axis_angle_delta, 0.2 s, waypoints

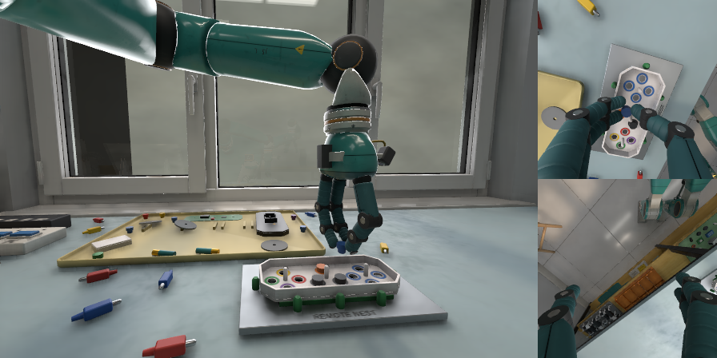R 347 -270 237, 0 0 -100, 0 100 0, 126, tips 0 -75 146, 12 74 147, -12 74 147. L 467 127 66, 0 -2 -100, -61 -79 2, 8, tips 0 13 145, 12 -10 146, -12 -13 147. Base. Head 34 6. Camera 163 51 181, 82 56 -10, 56 -83 0

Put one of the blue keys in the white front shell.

right position: 0.0 0.0 0.0
left position: -0.3 -1.5 -1.8; rotation: -0.09 -0.01 1.00 5.1; gripper: 0.0; thumb: 0.0 -0.2 -0.1; index: 0.0 0.0 0.0; middle: 0.0 0.4 -0.1
base: 0.0 0.0 0.0
